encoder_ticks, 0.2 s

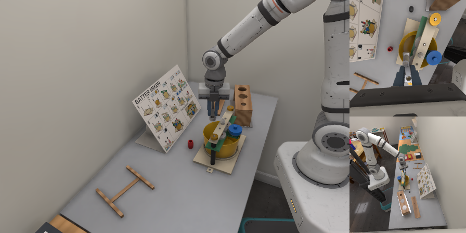R joints 31 10 125 1 44 62, 400 -200 223, 1 1 -100, -100 5 -1, 15. Torso joints 527. Base. Camera 469 514 741, 9 -80 -60, -100 -7 -7
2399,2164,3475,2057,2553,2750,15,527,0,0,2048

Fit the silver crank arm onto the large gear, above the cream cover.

2480,2138,3509,2057,2544,2865,0,527,0,0,2048
